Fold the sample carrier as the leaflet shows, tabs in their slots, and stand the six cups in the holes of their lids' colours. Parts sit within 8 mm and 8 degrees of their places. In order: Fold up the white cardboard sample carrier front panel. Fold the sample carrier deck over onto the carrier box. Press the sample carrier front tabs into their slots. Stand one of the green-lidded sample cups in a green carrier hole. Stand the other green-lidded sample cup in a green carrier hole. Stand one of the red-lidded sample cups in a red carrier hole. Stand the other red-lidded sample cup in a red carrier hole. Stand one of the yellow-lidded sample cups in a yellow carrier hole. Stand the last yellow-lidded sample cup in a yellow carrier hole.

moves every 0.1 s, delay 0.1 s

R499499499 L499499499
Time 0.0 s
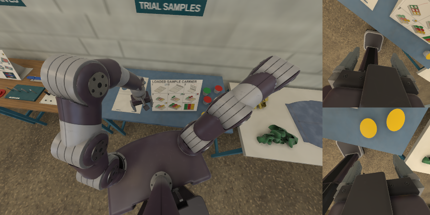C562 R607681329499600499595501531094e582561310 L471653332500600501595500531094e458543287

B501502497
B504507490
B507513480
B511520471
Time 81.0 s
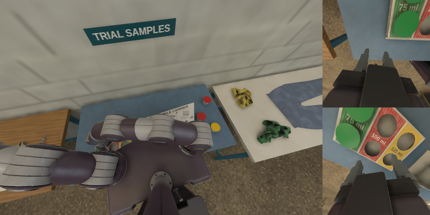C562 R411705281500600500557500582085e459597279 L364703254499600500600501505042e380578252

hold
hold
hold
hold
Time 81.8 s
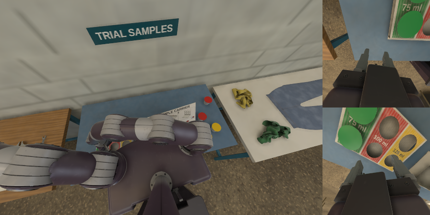C562 R413705281500600500557500582085e461596280 L366703254500600500600500505042e382578253

R506499533
R507499545
R506499551
R505499553
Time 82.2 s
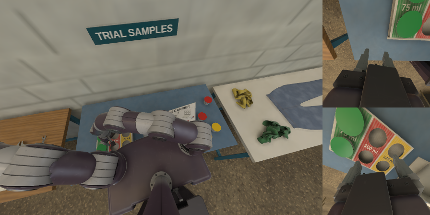C562 R414705299500600500557500582094e461597290 L365703254500600500600500505042e381578252

R505499553
R506499554
R508499553
R512499552
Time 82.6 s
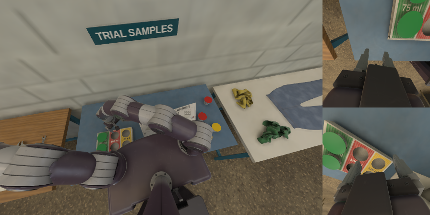C562 R416705322500600499557500582094e465600304 L365703254500600500600500505042e382578252

R517499551
R525499546501499500500
R533499541
R541499534
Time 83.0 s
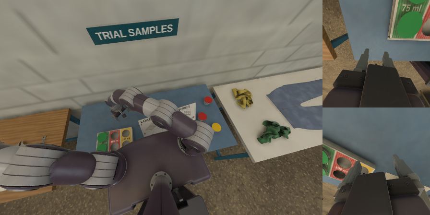C562 R424705341500600499556500583094e469602313 L365703254500600500600500505042e382578252

R546499528
R550498523
R552499518
R552499517
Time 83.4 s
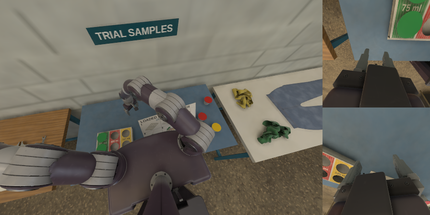C562 R446705354499600500556501583094e480593325 L365703254500600500600500505042e381578252

R552499517
R553499517
R553499517
R553500517
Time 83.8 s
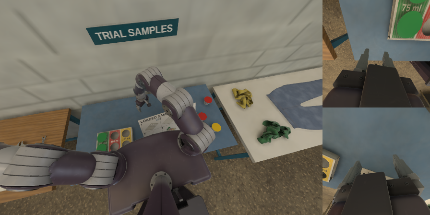C562 R468705362499600500556501583094e492588333 L365703254500600500600500505042e381578252

R552500517
R552499518
R553499517
R552499517501500499500
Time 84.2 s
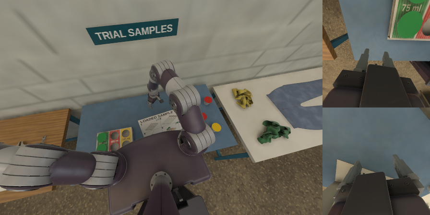C562 R490705370499600500556501583094e505586340 L365703254500600500600500505042e381578252

R553499517
R553499517
R552500517
R552500518500500499500
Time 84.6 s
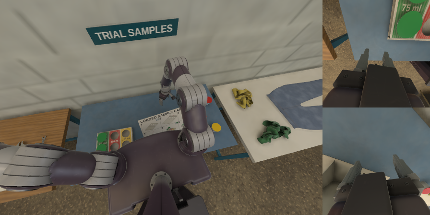C562 R512705378499600500556500583094e520586346 L365703254500600500600500505042e381578252

R553499518
R553499518
R552499517
R552500517
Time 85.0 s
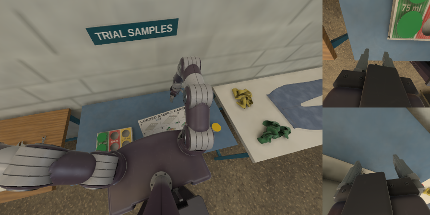C562 R534705386499600499556501583094e535588349 L365703253500600500600500505042e381578252

R552499518
R552499517
R553499517
R554500514
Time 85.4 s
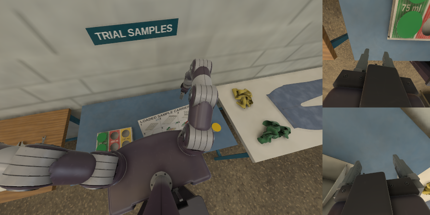C562 R553705393499600499556501583094e546592350 L365703253500600500600500505042e381578252

R554500511501499499500
R554500505
R554500499
R554500493
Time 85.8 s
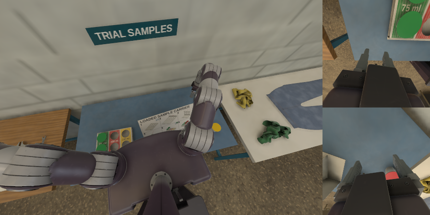C562 R576705397499600500555501583094e559599349 L365703253500600500600500505042e380578251

R553500488500500499500
R551500484
R547501480
R539500482
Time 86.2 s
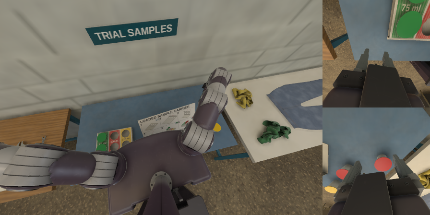C562 R599705391499600500555501584094e572603345 L365703253500600500600500505042e380578252

R530500486
R517500493
R505500497
hold
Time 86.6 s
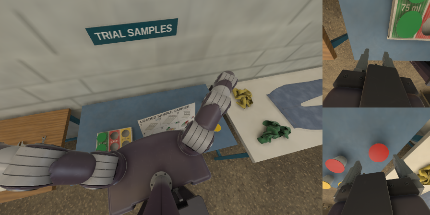C562 R609706387499600500555501584094e579606341 L364703254500600500600500505042e380578252

hold
hold
hold
R502511501
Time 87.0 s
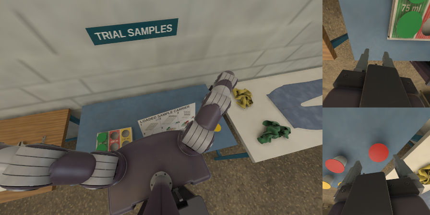C562 R609706387500600500555500583094e579605341 L365703254500600500600500505042e380578252

R503522504
R502526504
R502525502
R501522500
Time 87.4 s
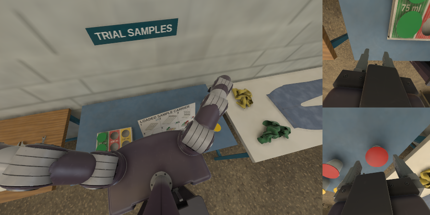C562 R610716388500600499555501583094e579619341 L365703254500600500600500505042e380578252

R500518499
R500512499
R500506500
hold
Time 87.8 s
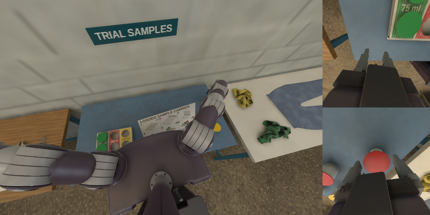C562 R610722389500600500555500583094e579626341 L365703254500600500600500505042e380578252

hold
R500499499500500500476
hold
hold
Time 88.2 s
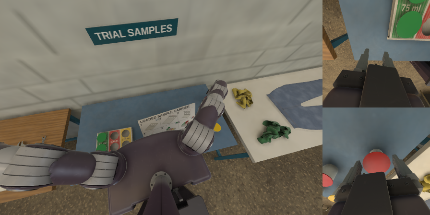C562 R610722389500600500555500583074e579626341 L365703254500600500600500505042e380578252

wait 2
R501499499501500500495
hold
R500499499500500500500
R500499499
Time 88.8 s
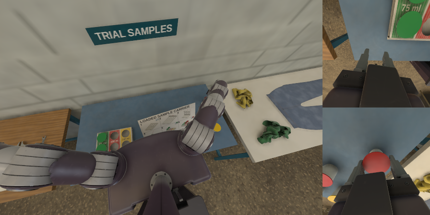C562 R610722389500600500555500583074e579626341 L365703254500600500600500505042e380578252

hold
R500497499
R500487499
R499474499
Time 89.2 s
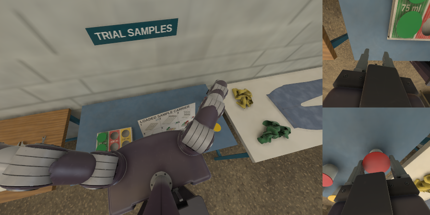C562 R610722389500600500555500583074e579623341 L365703254500600500600500505042e380578252

R494463500
R487457501
R472465503
R457479505
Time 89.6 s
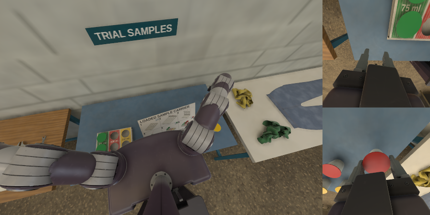C562 R606706390500600501555499583074e576604343 L365703254500600500600500505042e380578252

R449490507
R447496508
R446499507
R446499505
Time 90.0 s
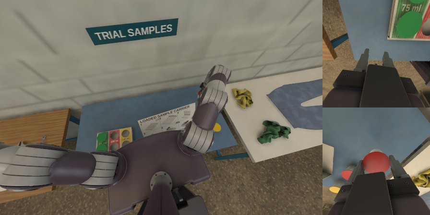C562 R588703392501600500555500583074e567598346 L365703254500600500600500505042e380578252

R446499502
R446499499
R446499495
R447499491
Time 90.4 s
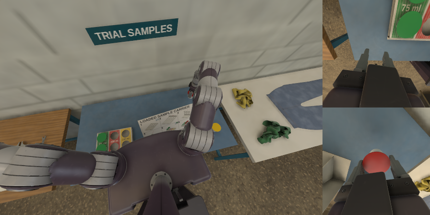C562 R565703393501600500555500583074e554593349 L365703253500600500600500505042e380578252

R448499488
R448499485
R449499483
R450499482
